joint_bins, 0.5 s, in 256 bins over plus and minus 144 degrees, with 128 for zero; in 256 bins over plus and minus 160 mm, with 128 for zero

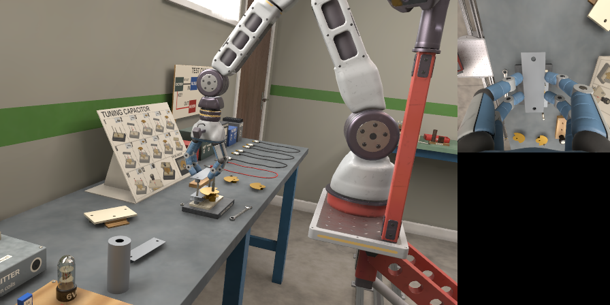R joints -6 22 127 2 32 5, 669 48 132, 0 2 -100, 100 -1 0, 34, tips 19 -25 146, 18 26 147, -18 26 146, -18 -25 146. Torso joints 482. Base. Camera 282 1070 442, 29 -93 -22, -94 -32 9

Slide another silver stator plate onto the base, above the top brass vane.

134 130 126 128 128 122 40 128 128 128 128 128 128 128 128 128 128 128 128 128 128 128 128
